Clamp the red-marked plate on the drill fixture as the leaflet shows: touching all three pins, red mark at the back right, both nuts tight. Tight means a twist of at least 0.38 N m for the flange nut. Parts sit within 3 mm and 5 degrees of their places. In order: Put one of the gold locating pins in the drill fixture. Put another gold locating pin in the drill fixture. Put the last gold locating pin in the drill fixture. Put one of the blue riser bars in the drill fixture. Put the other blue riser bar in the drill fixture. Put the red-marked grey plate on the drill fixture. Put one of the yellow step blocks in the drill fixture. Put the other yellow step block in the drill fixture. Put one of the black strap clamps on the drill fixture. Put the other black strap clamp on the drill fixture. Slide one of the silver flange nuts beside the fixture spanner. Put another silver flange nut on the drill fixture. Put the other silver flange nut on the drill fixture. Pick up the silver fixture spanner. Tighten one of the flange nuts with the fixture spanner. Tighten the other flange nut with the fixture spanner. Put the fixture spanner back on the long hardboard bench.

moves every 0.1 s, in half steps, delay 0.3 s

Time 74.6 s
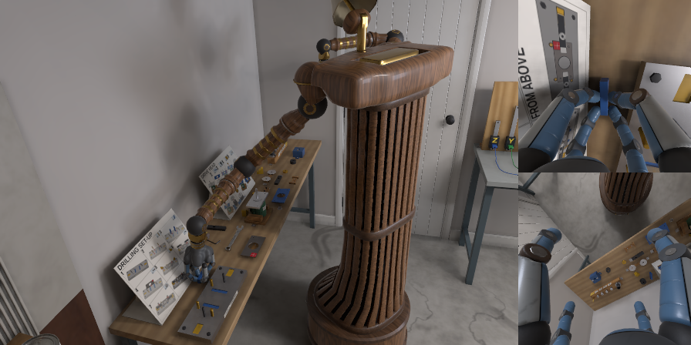C527 R580667803501600500401501516196t500390679i609500679m500609679r391500679e683599821 L407793579490599504585507552025t500522679i524500679m501477679r480500680e464704665

Li485504492r514496492
Li486506493r513495493
Li486507493m496516492
hold
L503486501t500488494i486508492m496516491r512494493
L503468501
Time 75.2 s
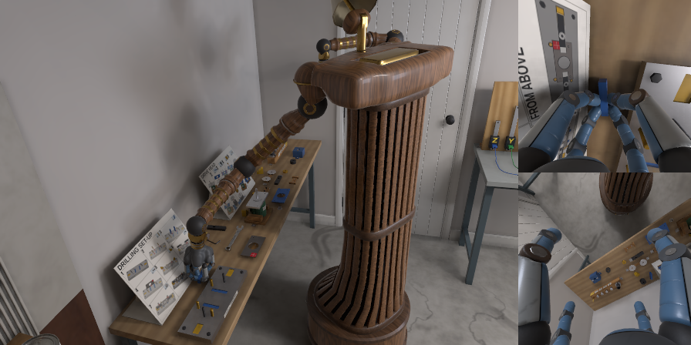C527 R580667803501600500401501516196t500390679i609500679m500609679r391500679e683599821 L407794579490599504585507552016t500518678i518496677m502482678r483503677e464704665

L503450489499490498500
L507434469497476499500i486509492m495516491r512492493e474470502
L512438449497460499500
L518460434496446497500
L522478425495438498500i486510492m494516491r512492494
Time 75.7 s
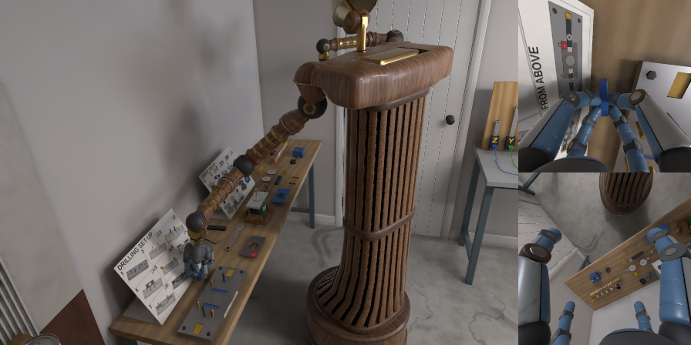C527 R580667803501600500401501516196t500390679i609500679m500609679r391500679e683599821 L407786577490599502582507557016t500518678i518497677m502483678r483503677e461701666

L522484425494436501500e477476473
L529484429492438502500e479476477
L537484432493438504500t500487493i486511492m493516491r511491494e484480479
L542486433491436505500e486484478
L542486433492438506500i486512492r512490494e489486479
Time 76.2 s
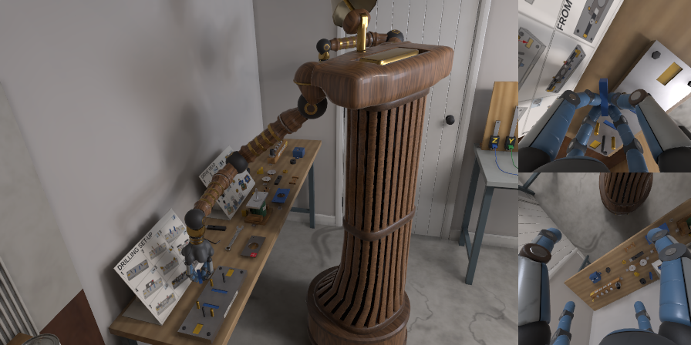C527 R580667803500600500401500516196t500390679i609500679m500609679r391500679e683599821 L412778560492599494546509589016t500518679i518498677m502483678r483503677e455695660

L545494434493438508500e490488476
L545504434491438509500e493492474
L535524450492452506500e502502478
L518546475496476505500m492516491r512489493e511514486
L508544494496492502500e511518494
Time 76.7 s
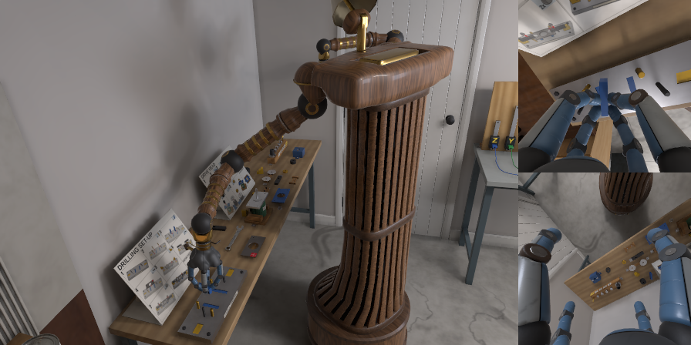C527 R580667803500600500401500516196t500390679i609500679m500609679r391500679e683599821 L423775541494598483486516598016t500519679i518498677m502483678r483503677e451690652

L503522501
hold
Lt500486492m491516490r511490493
hold
hold
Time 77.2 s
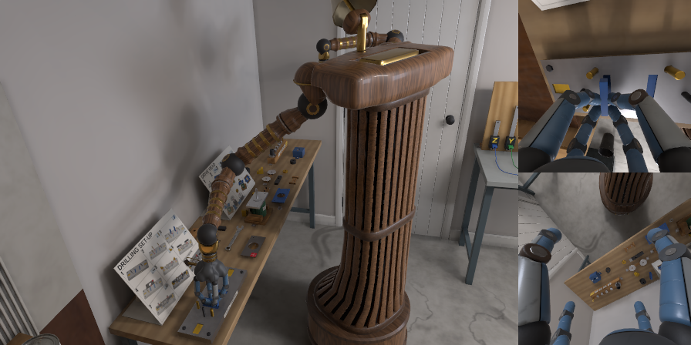C527 R580667803501600500401501516196t500390679i609500679m500609679r391500679e683599821 L427784533495597478463519591016t500519679i518498677m502483678r483502677e453692648

hold
L504504498507494496500i487511493m490516491
L504508498512488494500
L504508498510492497500
L502506499504498500500
L502502504
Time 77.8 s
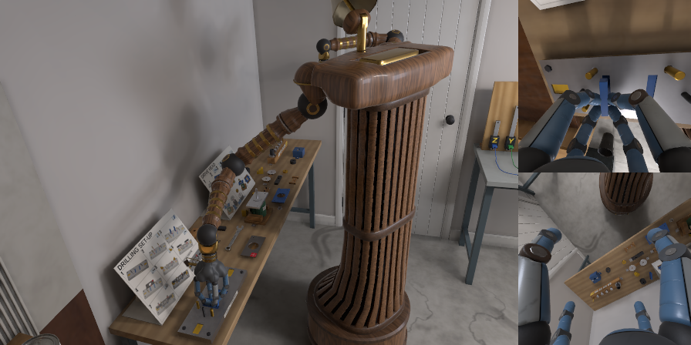C527 R580667803501600500401501516196t500390679i609500679m500609679r391500679e683599821 L428785533498598481460517590016t500518679i518498678m502483678r483503677e452691644

L500500504
L500500504
L500500504504500500500
L501500502509500500500
L501502497512500501500
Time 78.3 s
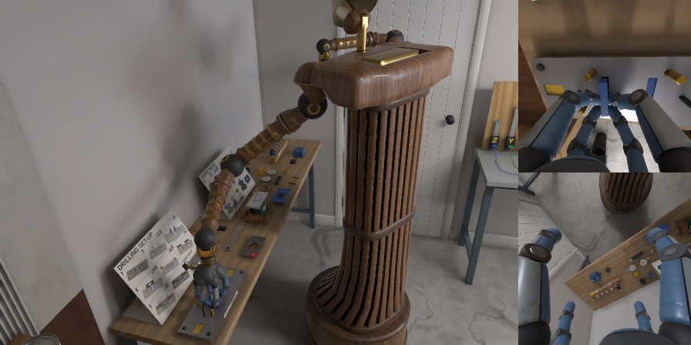C527 R580667803501600500401501516196t500390679i609500679m500609679r391500679e683599821 L427787534499599484458514590016t500518678i518497677m501482678r482503677e452691643

L502504495513500500500
L502504495513500500500
L504504495509500500500
L504504495506500499500
hold
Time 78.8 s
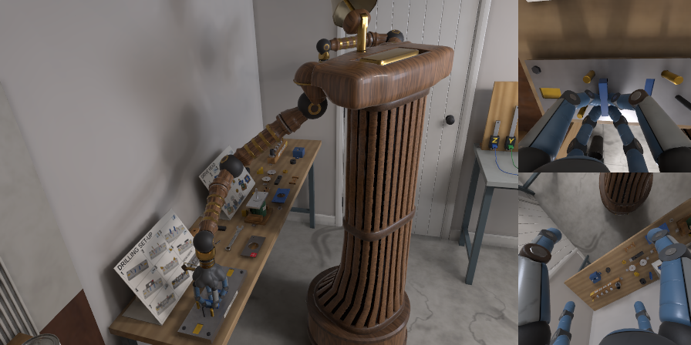C527 R580667803500600500401500516196t500390679i609500679m500609679r391500679e683599821 L427787534499600492458507591016t500518678i518497677m501482678r482503677e451689636

hold
hold
L504496500493502499500
L505488502485502497500t499486492i488512494
L504482503480504497500
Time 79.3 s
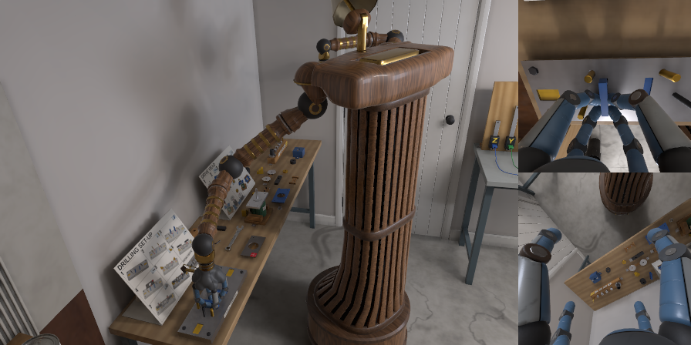C527 R580667803501600500401501516196t500390679i609500679m500609679r391500679e683599821 L427787534499600497458502591016t500518678i518497677m501482678r482503677e451687632

L504482503480504497500
L504490500487502497500
hold
hold
L502498499
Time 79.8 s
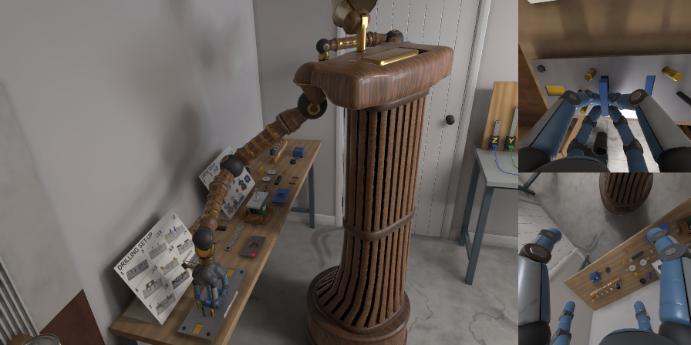C527 R580667803501600500401501516196t500390679i609500679m500609679r391500679e683599821 L427785534501599483461516591016t500518678i518497678m501482678r482503677e452691643

hold
hold
hold
L503496501
hold
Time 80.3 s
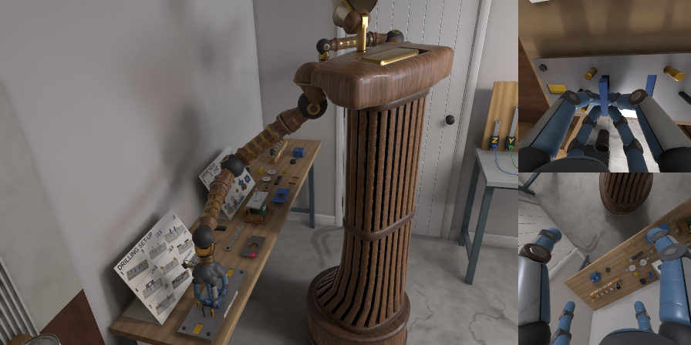C527 R580667803501600500401501516196t500390679i609500679m500609679r391500679e683599821 L427785533501598483461516591016t500518678i518497678m501482678r482503677e452691643

L503498501
hold
hold
L502500499500500504500
L502504499499500507500e498498505
L503506501e498498505
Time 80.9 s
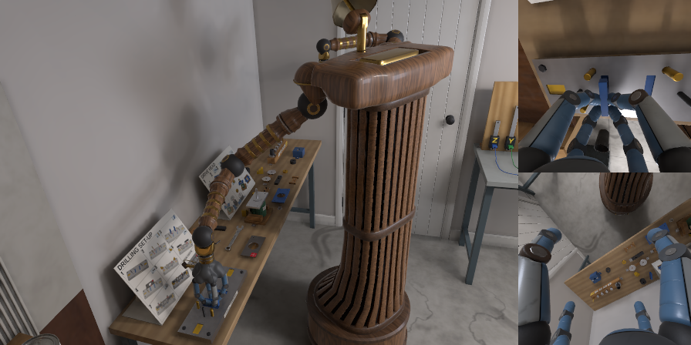C527 R580667803501600500401501516196t500390679i609500679m500609679r391500679e683599821 L427785534501598483461516591016t500518678i518497678m501482678r482503677e452691643

L503504501
L503504501
L502502504
L498500505501500502500
L498498505503500501500
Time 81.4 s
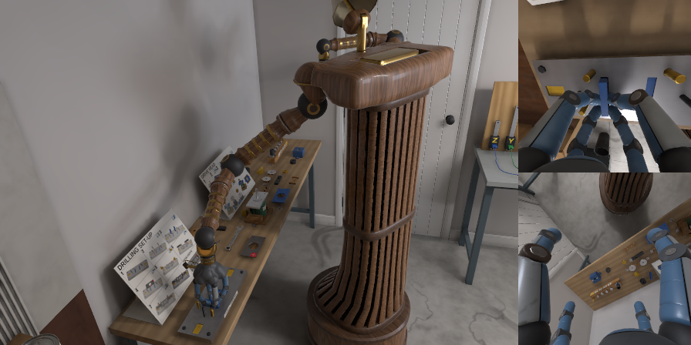C527 R580667803501600500401501516196t500390679i609500679m500609679r391500679e683599821 L427787534498598482461516591016t500518678i518497678m501482678r482503677e452691644

L501500502509500500500
L502500499513500500500t499486492i488512493r513490493
L501502497514500502500
L503502496514500502500
L504500498
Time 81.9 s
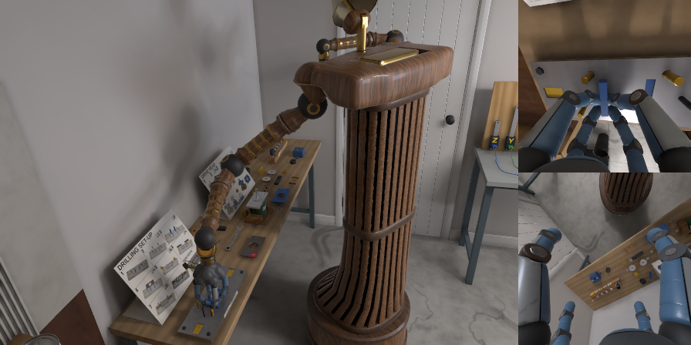C527 R580667803501600500401501516196t500390679i609500679m500609679r391500679e683599821 L427787534498599485461513591016t500518678i518497678m501482678r482502677e452691642

L504500498504500500500
L502500499
hold
hold
L503490501496498497500
